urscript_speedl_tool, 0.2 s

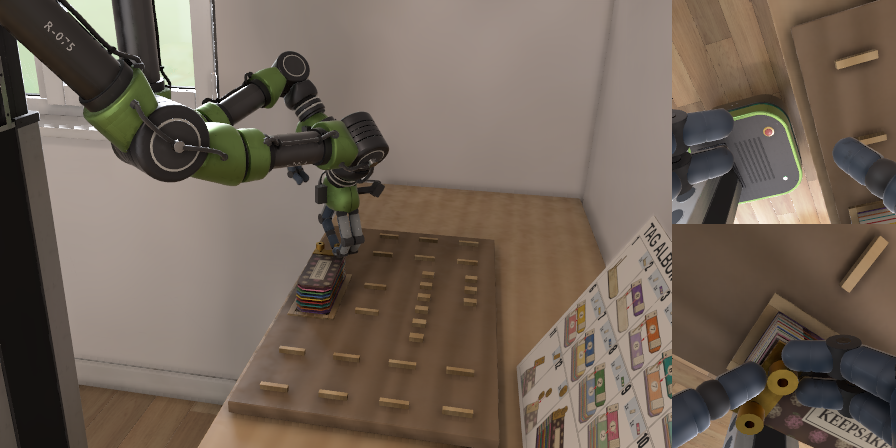R 11 505 1127, 0 100 -1, 46 -1 -89, 11, tips 0 -18 130, 12 8 131, -12 13 131. L -37 451 1356, 0 100 0, 84 0 -55, 53, tips 0 36 133, 12 -35 134, -12 -35 134. Base. Camera 583, 0 37 93, 100 -1 0

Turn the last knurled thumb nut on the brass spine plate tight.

speedl(in_tool([0.004, 0.002, -0.004, -0.01, 0.01, 2.12]), a=5) # right
rq_move(239) # right
set_thumb([0.000, 0.015, -0.008]) # right
set_index([0.000, 0.008, -0.007]) # right
set_middle([0.000, -0.013, -0.003]) # right
speedl(in_tool([-0.002, 0.000, -0.001, 0.00, 0.00, 0.00]), a=5) # left
rq_move(147) # left
set_thumb([0.000, 0.000, 0.000]) # left
set_index([0.000, 0.000, 0.000]) # left
set_middle([0.000, 0.000, 0.000]) # left
set_base([0.000, 0.000, 0.00])
